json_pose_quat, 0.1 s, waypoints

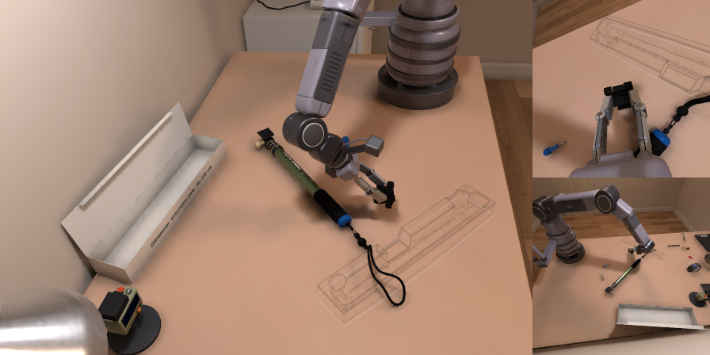R 476 -77 823, -19 64 -75, 98 10 -17, 24. Camera 1085 -83 1406, -70 -24 -67, -24 97 -10
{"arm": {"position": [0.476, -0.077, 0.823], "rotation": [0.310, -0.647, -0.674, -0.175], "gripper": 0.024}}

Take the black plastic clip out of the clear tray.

{"arm": {"position": [0.471, -0.079, 0.817], "rotation": [0.322, -0.620, -0.683, -0.213], "gripper": 0.017}}
